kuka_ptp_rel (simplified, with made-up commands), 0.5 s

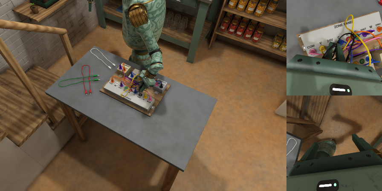R joints 93 76 -92 133 -134 97 -151, 386 -312 198, 21 -1 -98, -1 -100 1, 110. L joints -16 -2 91 129 102 -133 5, 92 540 96, 48 16 -86, 34 -94 1, 11. Torso joints 363. Base. Camera 212 1366 1195, -10 -57 -81, -99 16 0

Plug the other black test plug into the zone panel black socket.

R: PTP_REL {A1 -0.05, A2 -0.03, A3 -0.04, A4 -0.01, A5 -0.05, A6 -0.04, A7 0.06}
L: PTP_REL {A1 2.08, A2 -0.52, A3 1.53, A4 -1.03, A5 -1.16, A6 -0.65, A7 -2.75}
L: GRIP(0.0)
